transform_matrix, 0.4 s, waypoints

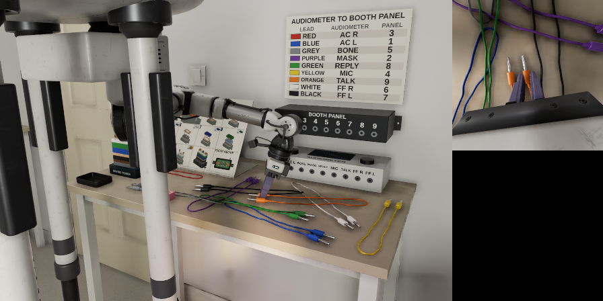R 611 -136 19, -13 29 -95, 91 41 0, 12. Base. Camera -361 -603 438, 82 51 -26, 52 -85 -1
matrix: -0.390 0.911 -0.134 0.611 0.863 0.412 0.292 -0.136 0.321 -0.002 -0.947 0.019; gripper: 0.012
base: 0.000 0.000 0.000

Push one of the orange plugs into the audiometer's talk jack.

matrix: -0.580 0.790 -0.197 0.616 0.749 0.613 0.252 -0.145 0.320 -0.001 -0.947 0.049; gripper: 0.000
base: 0.000 0.000 -0.001
